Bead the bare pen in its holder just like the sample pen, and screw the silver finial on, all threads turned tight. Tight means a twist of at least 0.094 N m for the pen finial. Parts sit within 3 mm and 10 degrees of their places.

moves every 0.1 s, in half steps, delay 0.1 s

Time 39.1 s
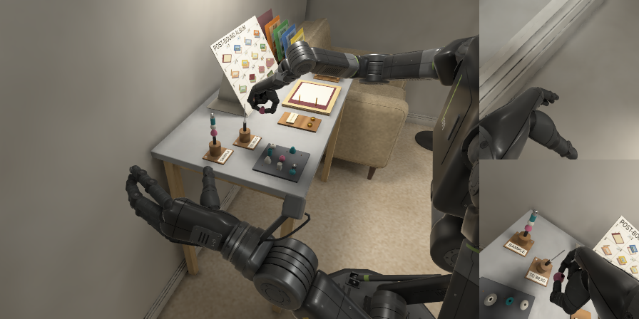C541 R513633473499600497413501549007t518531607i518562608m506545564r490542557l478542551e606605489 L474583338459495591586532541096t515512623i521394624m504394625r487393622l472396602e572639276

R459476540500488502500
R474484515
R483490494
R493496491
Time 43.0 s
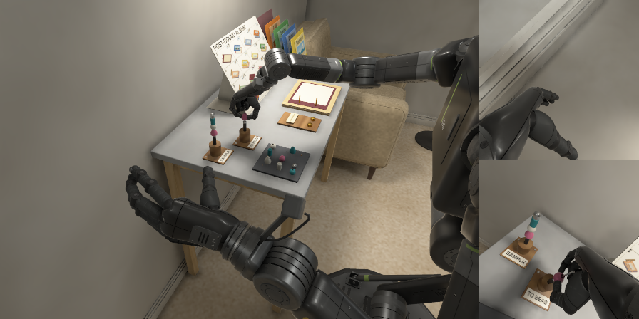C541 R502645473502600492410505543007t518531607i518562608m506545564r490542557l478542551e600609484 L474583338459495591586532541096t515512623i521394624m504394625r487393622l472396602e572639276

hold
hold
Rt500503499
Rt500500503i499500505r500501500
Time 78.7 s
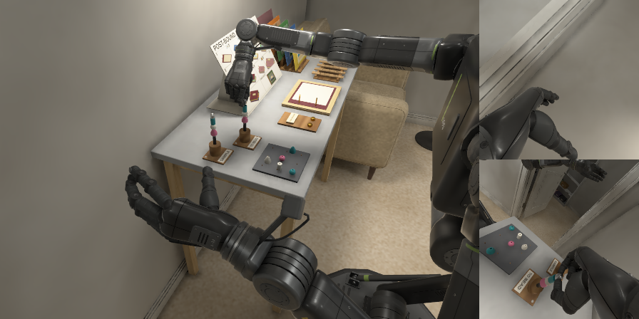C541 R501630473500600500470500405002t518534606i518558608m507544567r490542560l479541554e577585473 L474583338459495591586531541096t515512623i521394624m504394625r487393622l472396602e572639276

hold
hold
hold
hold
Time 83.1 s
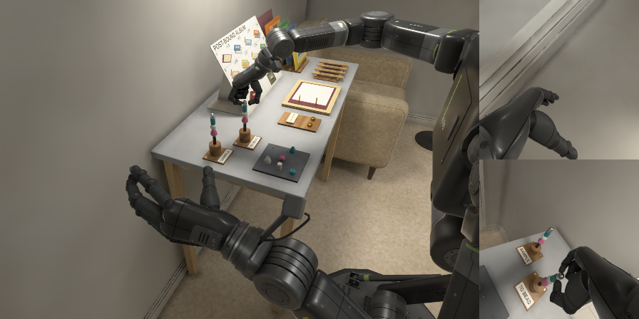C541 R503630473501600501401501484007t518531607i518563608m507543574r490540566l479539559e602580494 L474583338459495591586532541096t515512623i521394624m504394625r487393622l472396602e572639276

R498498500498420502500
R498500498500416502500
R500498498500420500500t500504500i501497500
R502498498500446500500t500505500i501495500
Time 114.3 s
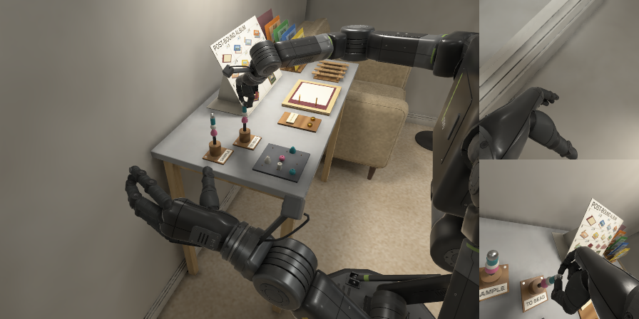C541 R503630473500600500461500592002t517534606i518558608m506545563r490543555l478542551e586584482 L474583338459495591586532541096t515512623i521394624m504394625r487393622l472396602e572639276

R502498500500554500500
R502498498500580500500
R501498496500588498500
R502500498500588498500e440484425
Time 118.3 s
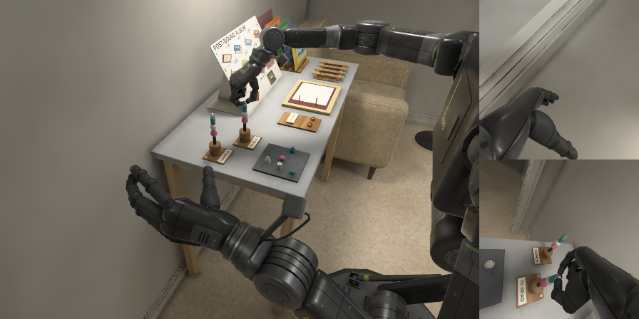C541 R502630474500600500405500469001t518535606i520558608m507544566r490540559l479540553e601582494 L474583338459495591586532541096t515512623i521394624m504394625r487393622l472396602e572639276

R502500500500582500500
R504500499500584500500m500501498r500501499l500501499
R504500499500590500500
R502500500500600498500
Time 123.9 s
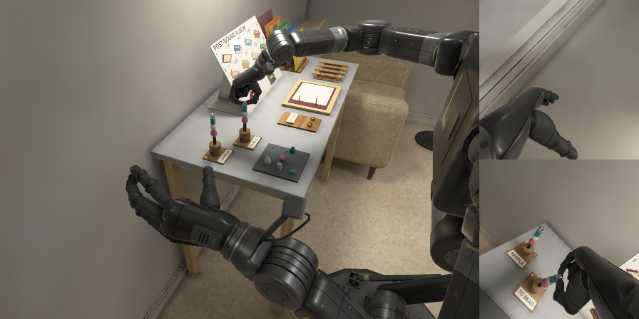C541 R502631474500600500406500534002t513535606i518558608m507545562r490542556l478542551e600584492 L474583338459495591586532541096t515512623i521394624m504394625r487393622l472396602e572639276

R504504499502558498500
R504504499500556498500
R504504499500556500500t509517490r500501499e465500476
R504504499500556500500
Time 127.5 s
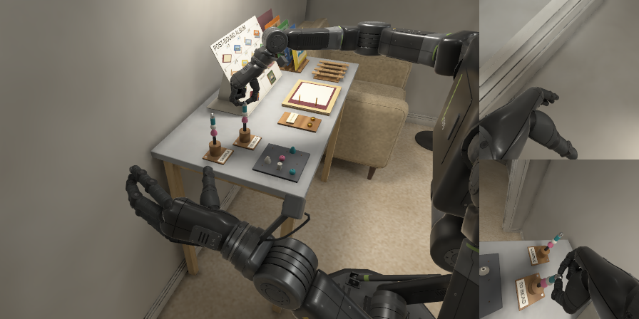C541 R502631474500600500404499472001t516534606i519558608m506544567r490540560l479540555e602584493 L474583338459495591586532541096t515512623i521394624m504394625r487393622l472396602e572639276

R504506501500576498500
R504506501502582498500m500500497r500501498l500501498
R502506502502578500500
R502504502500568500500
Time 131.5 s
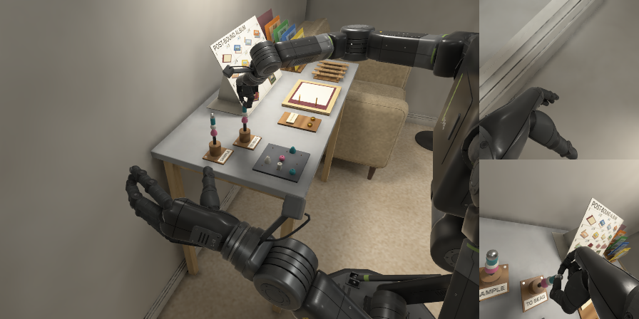C541 R503631473499600500461500592002t520534606i518558608m506545562r490543556l478542551e586584482 L474583338459495591586532541096t515512623i521394624m504394625r487393622l472396602e572639276

R502496500t500499500i500501500
R502490500t500498500i500502500
R502476502t500497500i500502500
R504458501t500497500i500502500
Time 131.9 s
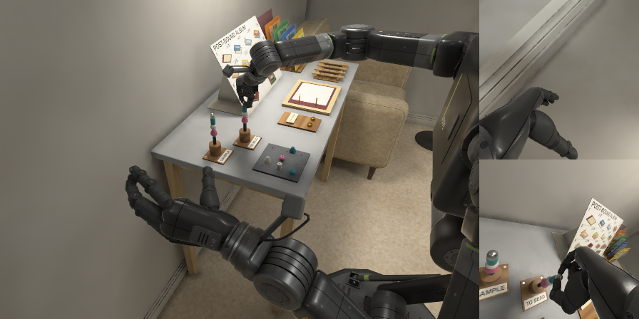C541 R503630473500600500461500592005t520533606i518559609m506545562r490543556l478542551e586583482 L474583338459495591586531541096t515512623i521394624m504394625r487393622l472396602e572639276

R508448499t499494501i499507499m500499503r500499502l500499501
R512444496498498502500t498490501i499512499m500499507r500497503l500500503
R516454498495488507500t497491499i498512499m500498507r500498506l500499503
R518464498490480513500t498494500i499508500m500500506r500499504l501498506
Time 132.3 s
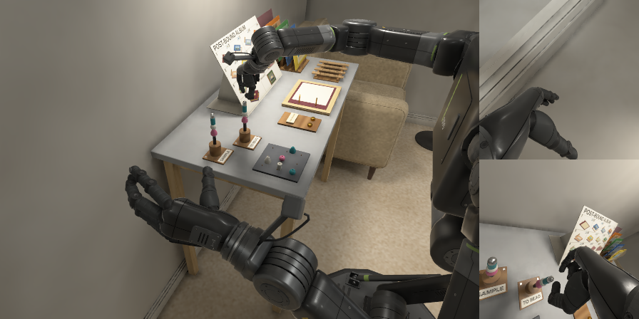C541 R504619473498600499459500591018t518524607i517569608m506544567r490541558l478541553e588579485 L474583338459495591586531541096t515512623i521394624m504394625r487393622l472396602e572639276

R524468497486476518500m500500505r500500503e556494541
R528466496486474520500t499499500r500500502l500500503
R530466496487472522500m500500502r500500502l500500502
R530466494484472520500r500500502
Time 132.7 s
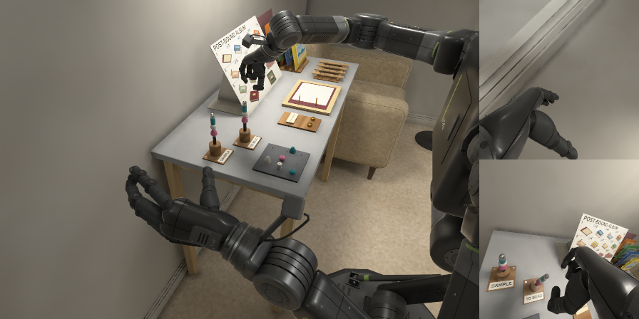C541 R508612471486598488443502582024t517520606i516574608m506543573r490540563l478540558e601578494 L474583338459495591586532541096t515512623i521394624m504394625r487393622l472396602e572639276

R528470494484474518500m500500501r500500502
R526472495486476518500r500500502
R520478495490482513500
R514484496493488509500
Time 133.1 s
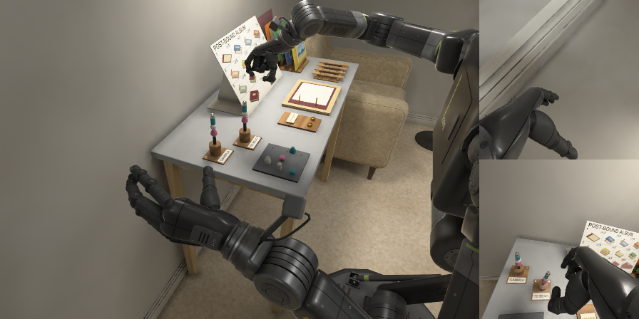C541 R514605470476594475428500570024t516520606i516575608m506543574r490540565l478539559e613580499 L474583338459495591586532541096t515512623i521394624m504394625r487393622l472396602e572639276

R506492497497494504500
hold
hold
hold
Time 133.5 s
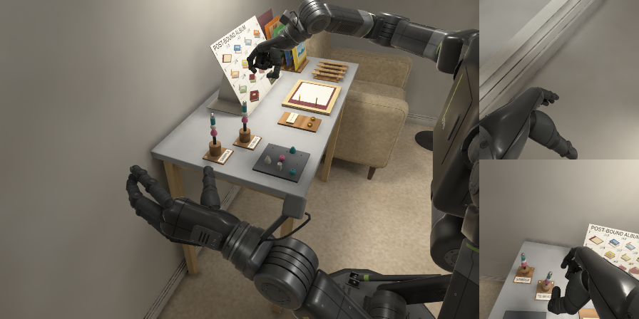C541 R515604469475593472425500567024t516520606i516575608m506543574r490540566l478539559e615580499 L474583338459495591586532541096t515512623i521394624m504394625r487393622l472396602e572639276

hold
R500500500
hold
hold
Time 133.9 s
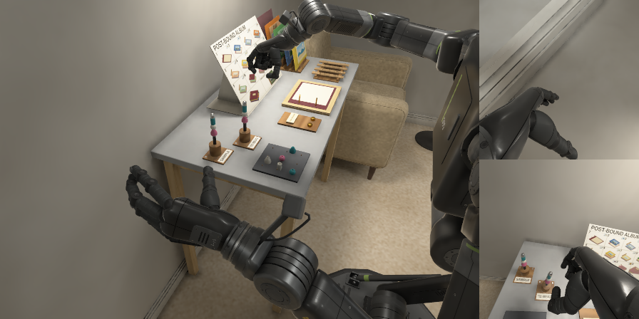C541 R514604469475593472426500567024t516520606i516575608m506543574r490540566l478539559e615580499 L474583338459495591586532541096t515512623i521394624m504394625r487393622l472396602e572639276

hold
hold
hold
hold
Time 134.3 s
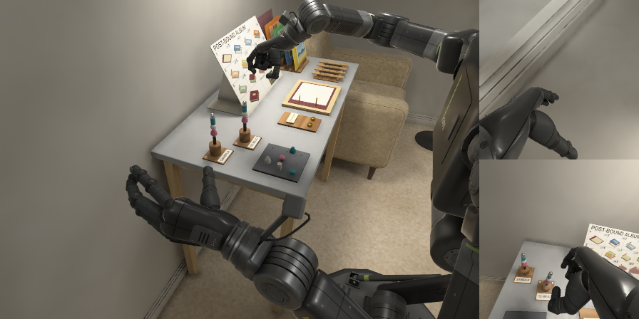C541 R514604469475593472426500567024t516520606i516575608m506543574r490540566l478539559e615580499 L474583338459495591586532541096t515512623i521394624m504394625r487393622l472396602e572639276

done
